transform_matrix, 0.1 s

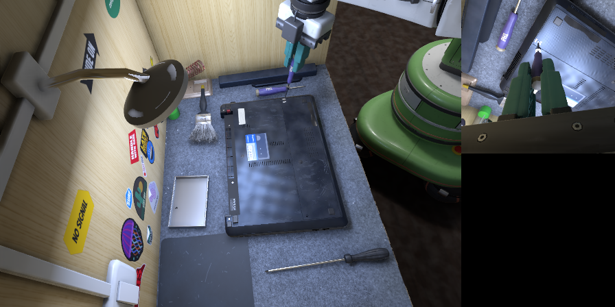R 645 -311 903, 7 -10 -99, 9 99 -9, 13. Camera 1089 -46 1353, -34 -42 -84, -65 75 -11
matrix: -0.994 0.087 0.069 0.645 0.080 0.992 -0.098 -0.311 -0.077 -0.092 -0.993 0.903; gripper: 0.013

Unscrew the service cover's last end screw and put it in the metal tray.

matrix: -0.813 0.578 0.066 0.646 0.571 0.815 -0.100 -0.309 -0.111 -0.043 -0.993 0.903; gripper: 0.004
